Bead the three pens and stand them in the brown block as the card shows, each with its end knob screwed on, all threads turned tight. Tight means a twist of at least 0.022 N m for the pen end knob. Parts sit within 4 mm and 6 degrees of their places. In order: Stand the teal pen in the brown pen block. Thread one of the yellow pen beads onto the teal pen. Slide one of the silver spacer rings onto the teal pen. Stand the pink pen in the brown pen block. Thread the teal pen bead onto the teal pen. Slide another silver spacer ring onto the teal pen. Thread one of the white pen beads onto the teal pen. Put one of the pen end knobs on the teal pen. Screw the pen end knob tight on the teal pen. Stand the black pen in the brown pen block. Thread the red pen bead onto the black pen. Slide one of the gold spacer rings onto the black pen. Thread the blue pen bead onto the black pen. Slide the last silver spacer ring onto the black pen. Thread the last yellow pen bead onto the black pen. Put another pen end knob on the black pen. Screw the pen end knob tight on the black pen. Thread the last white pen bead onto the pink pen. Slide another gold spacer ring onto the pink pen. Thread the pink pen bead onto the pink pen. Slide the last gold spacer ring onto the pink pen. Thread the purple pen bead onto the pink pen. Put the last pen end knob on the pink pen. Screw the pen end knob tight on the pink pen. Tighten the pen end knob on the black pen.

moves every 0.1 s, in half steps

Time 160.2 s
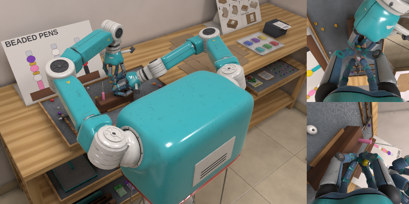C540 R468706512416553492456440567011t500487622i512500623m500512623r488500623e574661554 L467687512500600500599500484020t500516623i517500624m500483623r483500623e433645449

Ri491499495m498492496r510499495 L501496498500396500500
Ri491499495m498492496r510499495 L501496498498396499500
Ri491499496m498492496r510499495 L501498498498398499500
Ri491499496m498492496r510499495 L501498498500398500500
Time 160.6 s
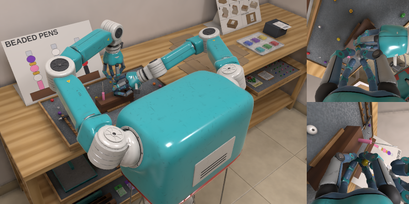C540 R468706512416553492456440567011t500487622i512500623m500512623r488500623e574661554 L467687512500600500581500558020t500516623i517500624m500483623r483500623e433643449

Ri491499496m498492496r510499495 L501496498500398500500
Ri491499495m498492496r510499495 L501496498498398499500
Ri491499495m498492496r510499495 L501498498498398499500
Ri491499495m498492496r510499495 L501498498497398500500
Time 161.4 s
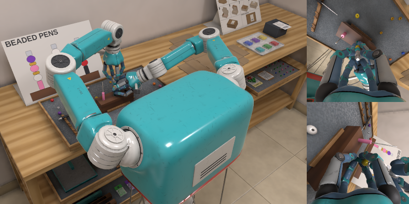C540 R468706512416553492456440567011t500487622i512500623m500512623r488500623e574661554 L467687512500600500452500588020t500516623i517500624m500483623r483500623e433639448

Ri491499495m498492496r510499495 L501496498498398499500e502496501
Ri491499495m498492496r510499495 L501498498500398500500
Ri491499496m497492496r510499495 L501498498500398500500
Ri491499496m497492496r510499495 L501496498498398499500
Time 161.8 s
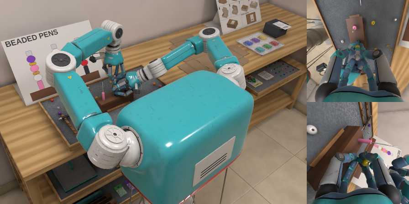C540 R468706512416553492456440567011t500487622i512500623m500512623r488500623e574661554 L467686512500600501402500519020t500516623i517500624m500483623r483500623e433638448

Ri491499496m497492496r510499495 L501498498498396499500
Ri491499495m497492496r510499495 L501498498497396500500
Ri491499495m497492496r510499495 L501496498497398500500
Ri491499495m497492496r510499495 L501496498500406500500
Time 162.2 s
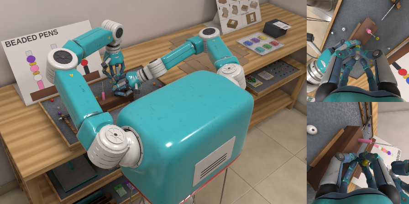C540 R468706512416553492456440567011t500487622i512500623m500512623r488500623e574661554 L467686512500600500416500445020t500516623i517500624m500483623r483500623e434635448

Ri491499495m497492496r510499495 L501498498500440500500
Ri491499496m497492496r510499495
Ri491499496m497492496r510499495
Ri491499496m497492496r510499495
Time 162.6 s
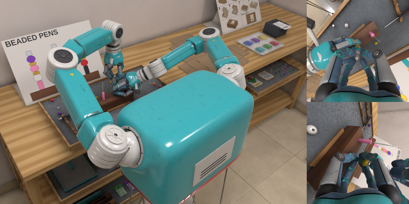C540 R468706512416553492456440567011t500487622i512500623m500512623r488500623e574661554 L467687512500600500427500432020t500516623i517500624m500483623r483500623e435634447

Ri491499495m497492496r510499495 Lt500496501i495500500m500505500r504500500
Ri491499495m497492496r510499495 Li494500500r505500500
Ri491499495m497492496r510499495 L504498498t500495500m500506500r505500500
Ri491499496m497492496r510499495 Lt500494499i493500499m500506499r506500499
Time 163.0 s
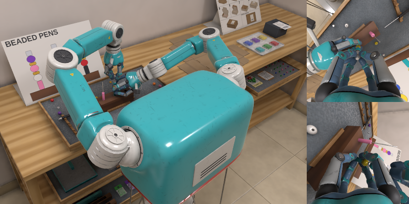C540 R468706512416553492456440567011t500487622i512500623m500512623r488500623e574661554 L468687512500600500427500432011t500512624i513500624m500488624r488500623e435634447

Ri491499496m497492496r510499495 Lt500494499i493500499m500506499r506500499
Ri491499496m497492496r510499495 Lt500499500i498500499m500501499
Rt499506497i491499495m497492496r510499495 L501496498500506500500t500497498i494500497m500506497r505500498
Ri491499495m497492496r510499495 L501496498500542500500t500493495i489500493m500512493r509500494
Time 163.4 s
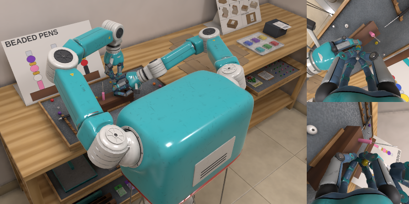C540 R468706512416553492456440567011t500488622i512500623m500512623r488500623e574661554 L468686512500600500423500436009t500511624i512500624m500489624r489500624e435634447

Ri491499495m497492496r510499495 L501498498501582498500i488500493r510500494
Rt499505497i491499495m497492496r510499495 L501496498503600500500t500494497i490500495m500510495r508500496
Ri491499496m497492496r510499495 L501496498502602501500r508500496
Ri491499496m497492496r510499495 L501496498502602501500t500494497i489500494m500511494r509500495
